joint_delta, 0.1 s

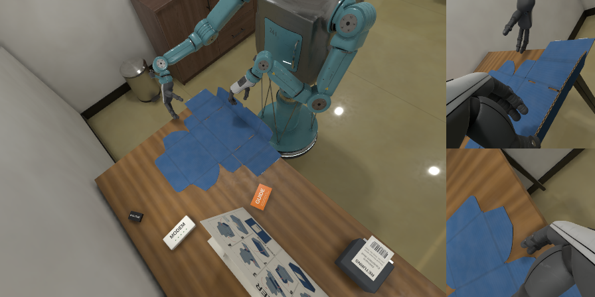R joints 49 24 -18 52 74 -74 65, 617 -203 90, 0 98 -21, 50 -18 -85, 96, tips 15 -12 123, 21 106 124, 4 106 125. L joints 26 7 -53 124 0 -96 32, 383 -15 100, 3 -1 -100, -91 42 -4, 35, tips 15 -22 124, 21 -72 126, 4 -72 126. Torso joints 303. Base. Camera 821 547 960, -21 -43 -88, -74 66 -14

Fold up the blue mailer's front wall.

R500500500500500500499500t500500500i500500500m500500500 L485517499482500542499489t500495500i500507500m500506500 B500500500
